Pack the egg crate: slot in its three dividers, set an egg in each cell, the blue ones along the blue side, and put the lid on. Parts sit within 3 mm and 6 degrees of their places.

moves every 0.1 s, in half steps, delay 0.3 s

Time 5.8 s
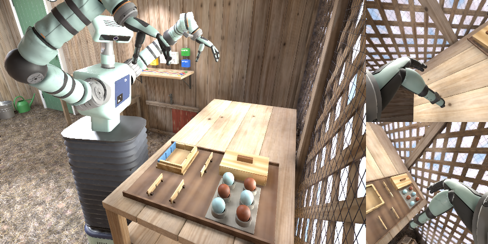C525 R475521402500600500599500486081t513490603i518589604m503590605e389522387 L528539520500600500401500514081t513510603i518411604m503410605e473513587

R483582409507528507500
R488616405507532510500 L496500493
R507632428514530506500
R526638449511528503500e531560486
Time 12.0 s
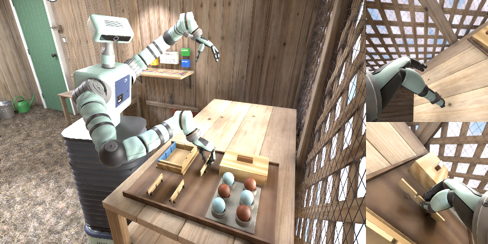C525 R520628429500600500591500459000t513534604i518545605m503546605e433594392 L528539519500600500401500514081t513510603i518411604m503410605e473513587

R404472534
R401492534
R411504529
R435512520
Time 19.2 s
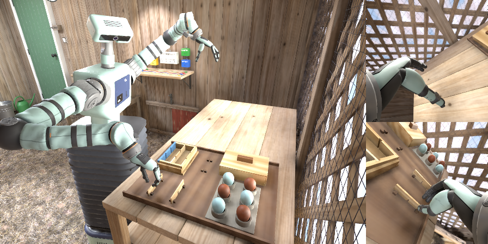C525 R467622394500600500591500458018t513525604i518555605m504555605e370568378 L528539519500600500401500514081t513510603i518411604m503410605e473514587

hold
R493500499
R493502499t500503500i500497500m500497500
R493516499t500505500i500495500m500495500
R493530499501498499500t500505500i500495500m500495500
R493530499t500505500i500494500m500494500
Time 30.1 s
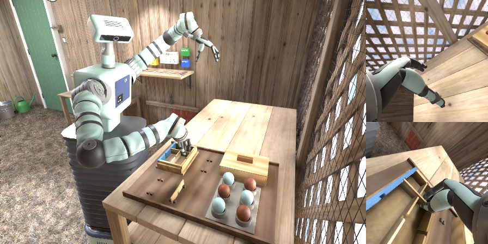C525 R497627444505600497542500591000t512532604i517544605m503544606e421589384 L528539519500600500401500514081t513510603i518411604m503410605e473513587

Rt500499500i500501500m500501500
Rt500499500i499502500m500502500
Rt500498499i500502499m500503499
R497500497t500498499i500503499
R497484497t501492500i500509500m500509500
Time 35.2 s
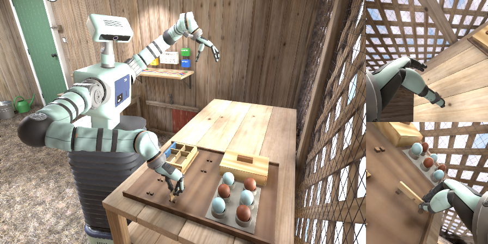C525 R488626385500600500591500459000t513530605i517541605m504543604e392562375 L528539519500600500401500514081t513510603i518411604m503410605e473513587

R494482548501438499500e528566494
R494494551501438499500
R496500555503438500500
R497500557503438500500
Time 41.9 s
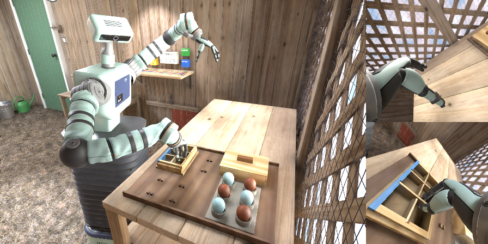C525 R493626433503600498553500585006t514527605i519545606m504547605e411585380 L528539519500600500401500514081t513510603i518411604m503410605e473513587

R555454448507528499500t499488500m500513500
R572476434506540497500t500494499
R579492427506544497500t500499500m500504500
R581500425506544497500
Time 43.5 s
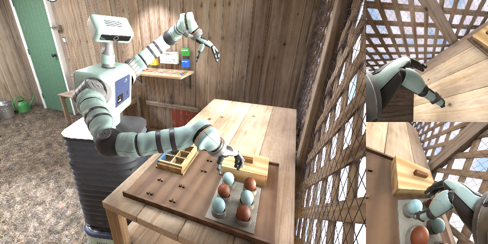C525 R536615399507600503593492535052t512507605i518572606m504572605e434581388 L528539519500600500401500514081t513510603i518411604m503410605e473513587

R497504500
hold
R496502499
hold
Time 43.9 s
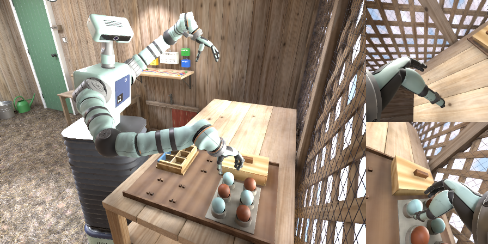C525 R536615399507600503593492535052t512507605i518572605m504572605e434581388 L528539519500600500401500514081t513510603i518411604m503410605e473513587

hold
R494522500493500496500i499498500m500497500
R493540501486500491500t500503500i499495500m500495500
R493540499490500493500m500495500
R494530497i500495500m500495500
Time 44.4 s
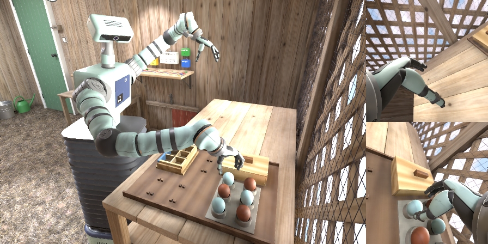C525 R536615399508600502593492535052t512507605i518572605m504572605e435581388 L528539519500600500401500514081t513510603i518411604m503410605e473513587

R494518497t500503500i500495500m500495500
Ri500495500m500495500
Rt500503500i500494500m500495500
Rt500504500i500494500m500495500
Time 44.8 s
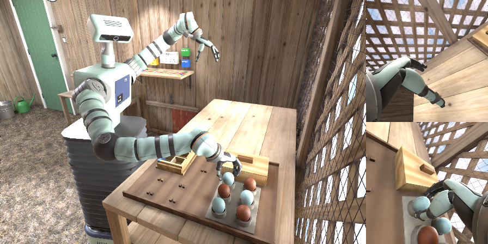C525 R536623400511599496593491536044t513509605i517566606m504566605e432585388 L528539519500600500401500514081t513510603i518411604m503410605e473513587

Rt500504500i500494500m499500500
Rt500505500i500499500m500501500
Rt500503499i500497499m500498499
R496500496t501506499i500495499m500496499
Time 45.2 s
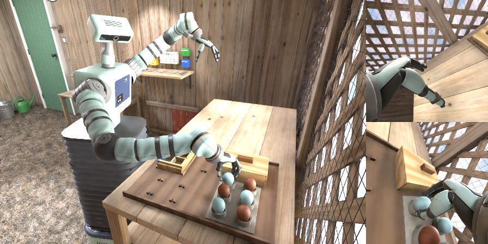C525 R536623400511599496593491536035t513512605i517560606m504561606e432585388 L528539519500600500401500514081t513510603i518411604m503410605e473513587

R497498497t501504499
R496494499i500496499m500498499
R494480497t500505499m500499500
R492464500
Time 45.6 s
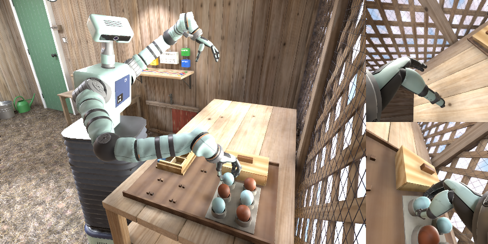C525 R536623399511599496593491536034t513513605i518559606m503561605e432585388 L528539519500600500401500514081t513510603i518411604m503410605e473513587

R469454514
R443454528501502501500
R425470538501502504500
R414490544503500506500t500506499i500496499m500498499
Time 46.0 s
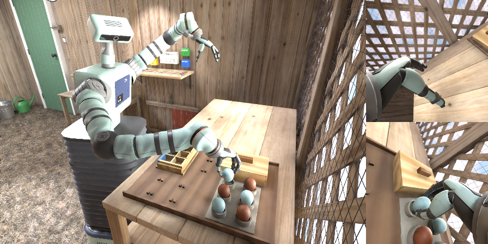C525 R535617400511599496593491536034t513513604i518559605m503561605e432583387 L528539519500600500401500514081t513510603i518411604m503410605e473513587

R408502546504500507500t500508499i500495499m501497499
R408504546504500507500e479498493
R408504546506500506500
R407504545506502506500
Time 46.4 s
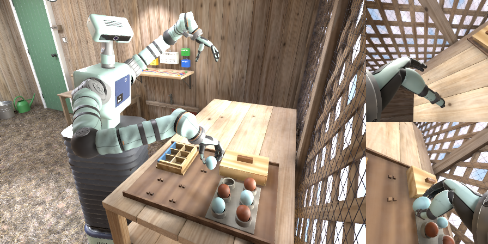C525 R519611410508600495593494535034t513513604i518559605m503560605e421577381 L527539519500600500401500514081t513510603i518411604m503410605e473513587

R405504544504502507500
R405504541
R409504537503502506500
R418506531
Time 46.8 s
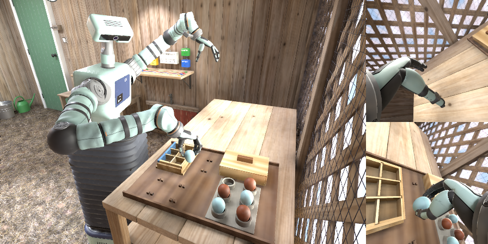C525 R500611422504600497594497535033t512513604i518558605m504560605e408571376 L528539519500600500401500514081t513510603i518411604m503410605e473513587

R439512518503502503500
R462514507
R479510496t501507500
Rt501506500i499496500
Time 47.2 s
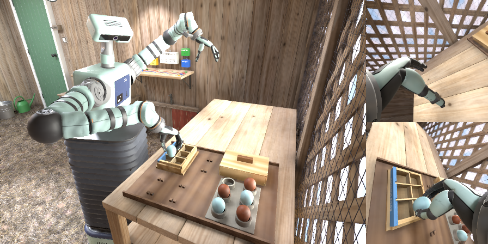C525 R482612431501600498594500535033t512513604i518558605m504560605e399561375 L527539520500600500401500514081t513510603i518411604m503410605e473513587

R492504489
hold
Ri500496499
R496510493496500501500
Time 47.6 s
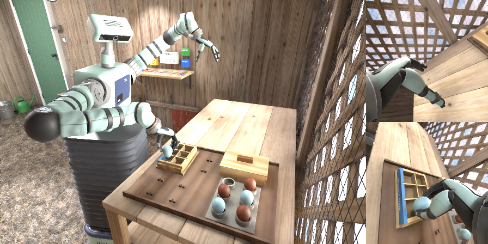C525 R480613433501600498594500534034t513513605i518558606m504560605e397560375 L528539519500600500401500514081t513510603i518411604m503410605e473513587

R500520494492500503500
R500530494493500501500
R496534493
R493526493
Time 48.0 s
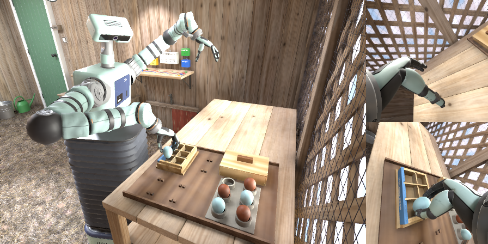C525 R480615433500600496594502535034t513513605i518558606m504560605e398561375 L527539520500600500401500514081t513510603i518411604m503410605e473513587

R492516491
R493510490
R494506491
hold
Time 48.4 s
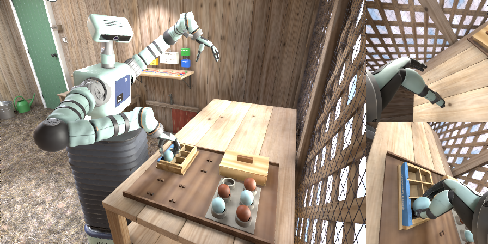C525 R481620434499600493594503535034t513513605i518558606m504560605e401568375 L528540519500600500401500514081t513510603i518411604m503410605e473513587

hold
hold
hold
Rt501506499m499498500
hold
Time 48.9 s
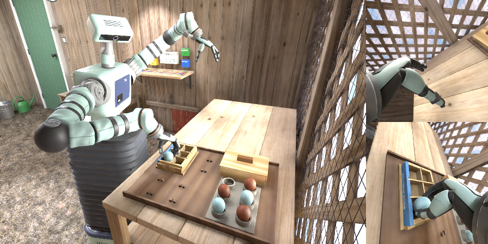C525 R481621434499600493594503535034t513513605i518558606m504560605e401569375 L528539519500600500401500514081t513510603i518411604m503410605e473513587

R494502489
hold
hold
hold
Rt500503500i500498500m500499500
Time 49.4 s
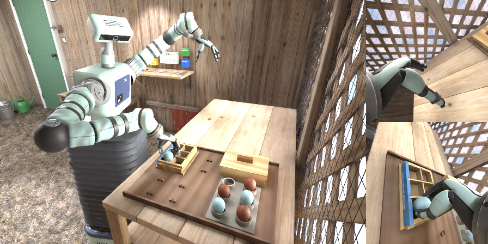C525 R481621434499600493594503535034t513513604i518558606m503560605e400568375 L528539519500600500401500514081t513510603i518411604m503410605e473513587

R494504491t499500500i500499500m501500500
Rt500499500i500501500m500501500
Rt500498500i500502500m500502500
Rt500498500i500503500m500503500
R493500490t500497500i500503500m500503500
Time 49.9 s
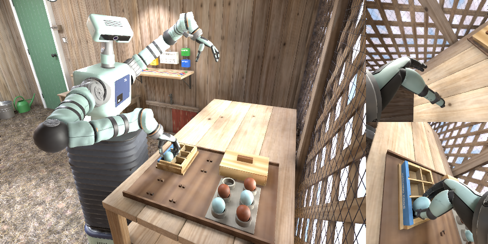C525 R481621433499600493594503535035t513512605i518559606m503560606e400569375 L528539519500600500401500514081t513510603i518411604m503410605e473513587

R493486490t500493500i500511500m500510500
R497470483t500495500
R516464453501504499500t500498500
R537468424500508500500
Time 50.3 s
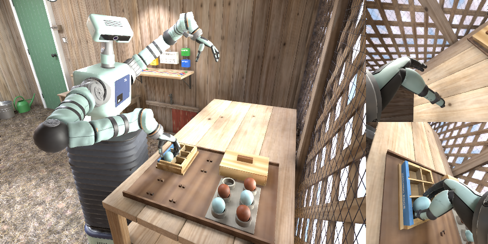C525 R481621433499600493594503535039t513511605i518561606m503563606e400568375 L528539519500600500401500514081t513510603i518411604m503410605e473513587

R551482404500514500500t500501500
R557496395500518500500
R558504394500518500500
R558504397500518500500e564564510
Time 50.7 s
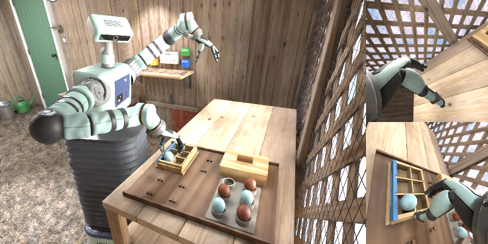C525 R485614426499600493594504533053t513506605i518571606m503572606e400561375 L527539520500600500401500514081t513510603i518411604m503410605e473513587

R560504398499520499500
R560504398497520500500
R560504398497520500500
R560506398497520500500
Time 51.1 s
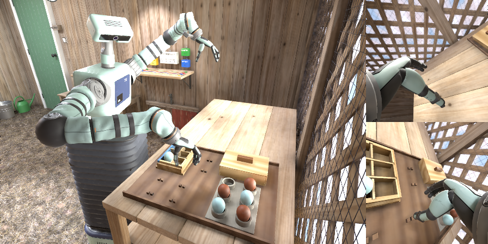C525 R500612404497600494598504520052t513507605i518571606m503572606e404565375 L528539519500600500401500514081t513510603i518411604m503410605e473513587

R554506407497516500500
R547508417497512500500
R531514441
R516518468
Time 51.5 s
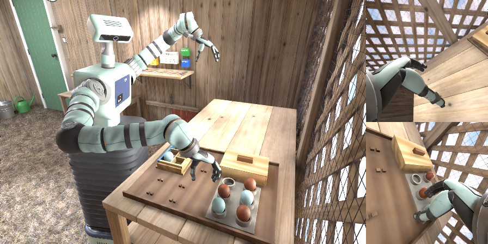C525 R514612383496600494600505506052t513507605i518571606m503572606e415572378 L528539519500600500401500514081t513510603i518411604m503410605e473513587

R503514486
hold
hold
hold
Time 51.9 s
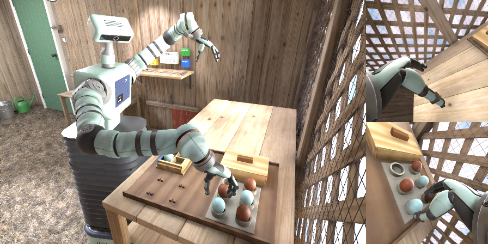C525 R522614370495600493600505501052t513507605i518571606m503572606e425575382 L528540519500600500401500514081t513510603i518411604m503410605e473513587

hold
hold
hold
R496504499
hold
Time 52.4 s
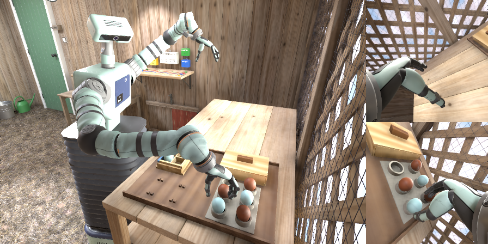C525 R522615369495600493600505501052t513507605i518571606m503572606e425575382 L528539519500600500401500514081t513510603i518411604m503410605e473513587

R494504497
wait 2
R493526499500502497500t500505500i500497500m500495500
R493544499
R494542497t500505500m500495500
R494534497t500504500i500496500m500494500
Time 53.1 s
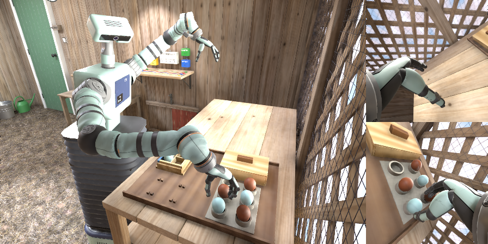C525 R523615369495600492600505500052t513507605i518571606m503572606e425575382 L528539519500600500401500514081t513510603i518411604m503410605e473513587

R494520497t500504500i500495500m500494500
Rt500504500m500494500
Rt500504500i500494500m500494500
Rt500499500i500493500m500499500
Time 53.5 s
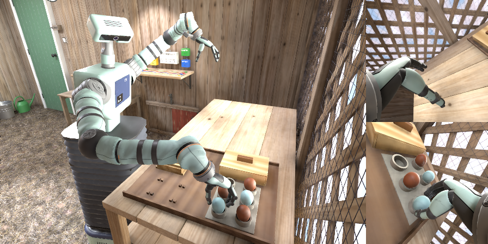C525 R522623369496600492600504500041t513512605i518567606m503565606e425579383 L528539519500600500401500514081t513510603i518411604m503410605e473513587

Ri500493500
Rt500503499i500497499m501497498
Rt500508499i500495498m501495498
R493502499t500509499
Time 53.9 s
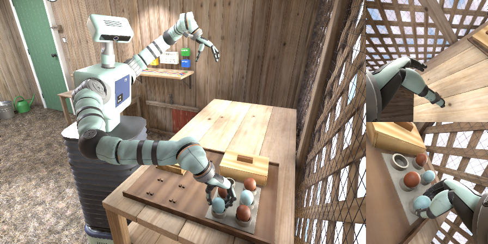C525 R522623369496600492600504500035t513514605i518562606m503562606e425579383 L528539519500600500401500514081t513510603i518411604m503410605e473513587

R493498499t500506500m500497500
R494494497i500497500
R494480497
R493466501
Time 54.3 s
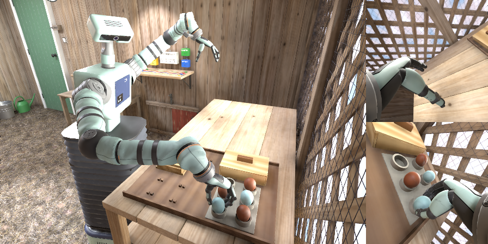C525 R522623369496600492600504500034t513514604i518560605m504561605e425579383 L528539519500600500401500514081t513510603i518411604m503410605e473513587

R484448516501498499500
R474438534501496499500
R462456558501492499500t500506499i499496499
R450480578503490500500t500507499
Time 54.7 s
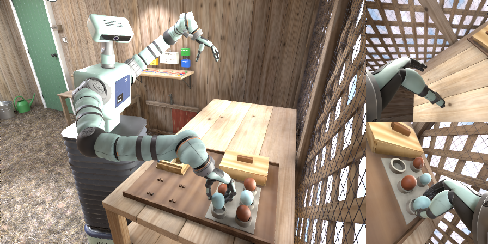C525 R522618370496600492600504500034t513514605i518560606m503561606e424577382 L528539519500600500401500514081t513510603i518411604m503410605e473513587

R445498586504488499500t500508499m500496499
R445504586504486499500
R443504585506486500500i500496499
R445504583506486500500
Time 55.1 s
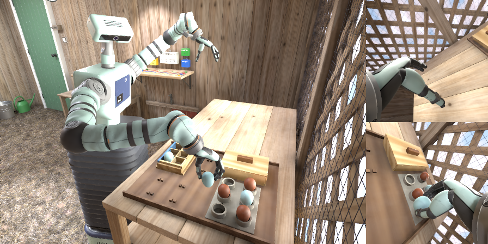C525 R514608385497600492600503507034t513514605i518560605m503561606e416571378 L527539520500600500401500514081t513510603i518411604m503410605e473513587

R443504585507486499500
R443504585507486499500
R445504583506488500500
R443504582504488499500
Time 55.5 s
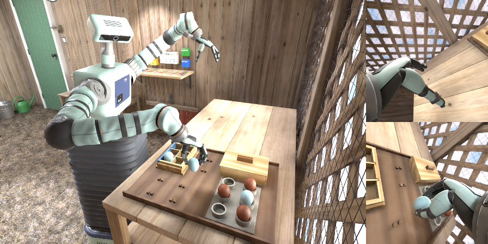C525 R504608405499600494598502518033t513514605i518560605m503560606e408566376 L528539519500600500401500514081t513510603i518411604m503410605e473513587

R443502582504486499500
R446502582506486500500
R450508578506490500500
R456516566504494499500
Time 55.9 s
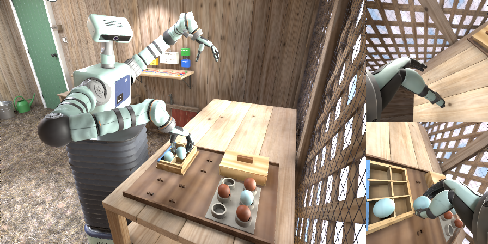C525 R493609425500600496596501527033t513514605i518560605m503560606e404564375 L528539519500600500401500514081t513510603i518411604m503410605e473513587

R470524541
R486526514
R493520499501500501500t501507499i500497500m500497499
Rt501506499i500498500
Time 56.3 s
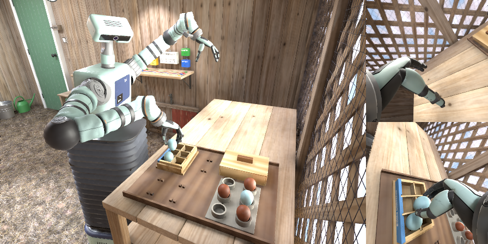C525 R484610441500600498594500534033t513514605i518560605m503560606e407567376 L528539520500600500401500514081t513510603i518411604m503410605e473513587

hold
Rt500505499
hold
hold
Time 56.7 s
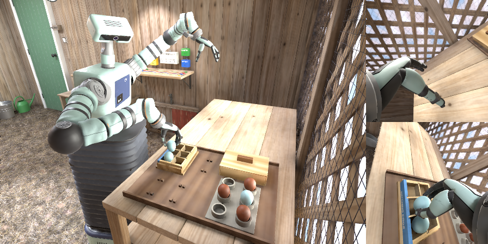C525 R483614444500600498594501535034t514514605i518560606m503560606e409570376 L528539519500600500401500514081t513510603i518411604m503410605e473513587

R496502490
R497500489
R496500490
hold
hold
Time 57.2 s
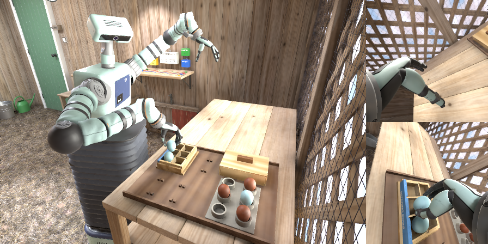C525 R483614444500600498594501535034t514514604i518560606m503560606e409570376 L528539519500600500401500514081t513510603i518411604m503410605e473513587

hold
R499512493
R500520494500500500500
R497528494
R496532493
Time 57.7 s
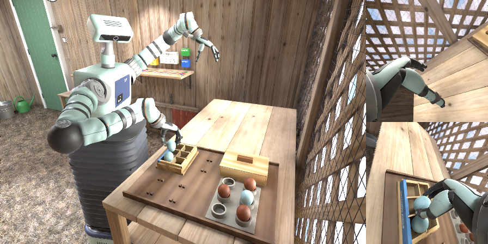C525 R483613443500600498594501535034t514514604i518560606m503560606e408570376 L528539519500600500401500514081t513510603i518411604m503410605e473513587

R496528493
R496520493
hold
R496506493
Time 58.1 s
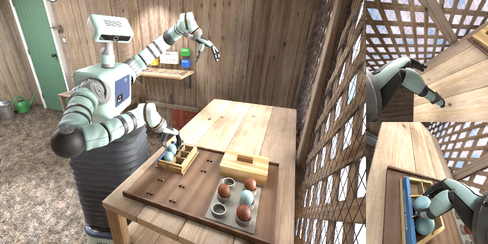C525 R484619444500600498594501535034t514514604i518560606m503560606e409574377 L528539519500600500401500514081t513510603i518411604m503410605e473513587

hold
hold
hold
Rt499503500i500499500m500499500
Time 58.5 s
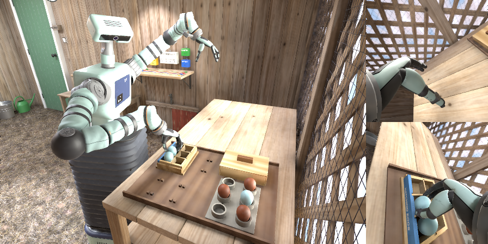C525 R483621444500600498594501535034t514514604i518560606m503560606e409576377 L528539519500600500401500514081t513510603i518411604m503410605e473513587

R496504493t501500500i500499500m500499500
Rt500499500i500501500m500501500
Rt500498500i500502500m500502500
Rt500498500i500503500m500503500
R496500493t500497500i500503500m500503500
R496484493t500493500i500510500m500510500
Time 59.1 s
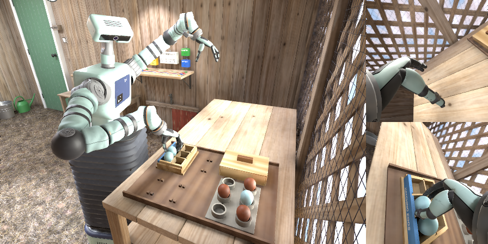C525 R483621444500600498594501535035t514513605i518561606m503561606e409576377 L528539519500600500401500514081t513510603i518411604m503410605e473513587

R499468487t499495500
R516458465t499498500
R536458439500500497500m501502499e531496506
R553474417501500493500e527512507
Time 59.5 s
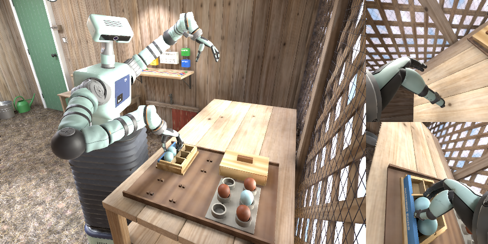C525 R483620444499600497594501535044t514509605i518565606m503565606e409575377 L528539519500600500401500514081t513510603i518411604m503410605e473513587

R562494401501502493500e531526509
R565502396501502493500e542536511
R567504397500500492500
R568504398499500490500
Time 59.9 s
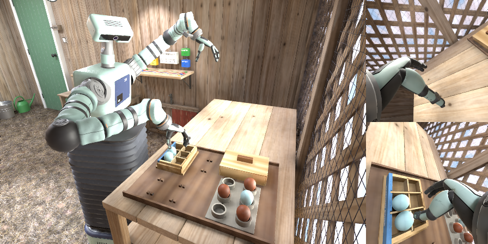C525 R492611433502600497593499536052t513507605i518572606m504572605e407569376 L528539520500600500401500514081t513510603i518411604m503410605e473513587

R568504398500500492500
R568504401500500492500
R567504403499500490500
R562506407499502493500
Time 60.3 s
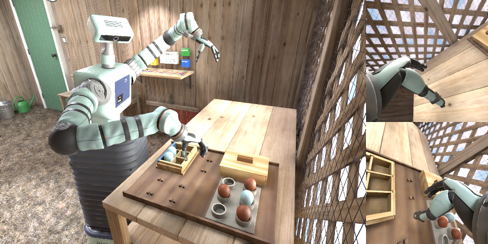C525 R508611412507600498593494535052t513507605i518572606m504572605e409572377 L528539519500600500401500514081t513510603i518411604m503410605e473513587

R555510420500502494500
R534520449
R511528477
R499520493
